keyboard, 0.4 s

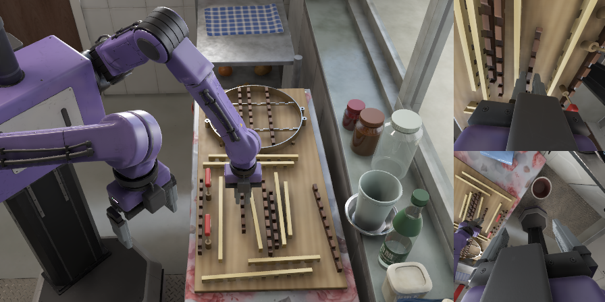R -147 683 475, 0 100 0, -69 0 -73, 94. L 35 1021 786, 1 100 0, -100 1 -2, 17. Base. Camera 1074, -1 73 69, 100 1 0

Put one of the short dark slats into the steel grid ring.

L> a1 f12
